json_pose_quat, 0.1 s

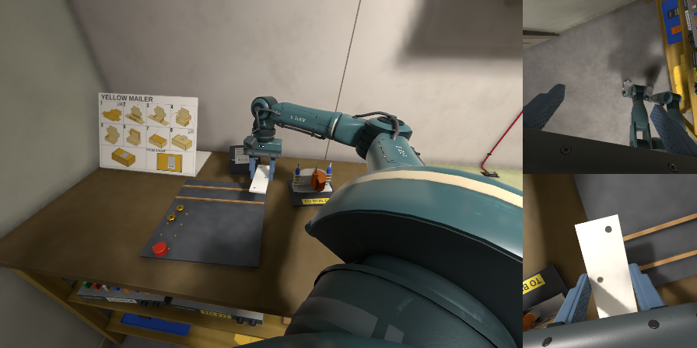R 436 -453 100, -10 18 -98, 85 52 1, 49. L 402 421 359, 0 0 -100, 0 -100 0, 110. Base. Head -48 37. Camera 87 -64 499, 53 -59 -60, -74 -67 0
{"right": {"position": [0.436, -0.453, 0.100], "rotation": [0.088, -0.487, -0.867, -0.053], "gripper": 0.049}, "left": {"position": [0.402, 0.421, 0.359], "rotation": [0.000, 1.000, 0.000, 0.000], "gripper": 0.110}, "base": [0.000, 0.000, 0.000], "head": [-0.838, 0.645]}

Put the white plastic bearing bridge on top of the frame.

{"right": {"position": [0.421, -0.475, 0.125], "rotation": [0.082, -0.603, -0.791, -0.066], "gripper": 0.038}}
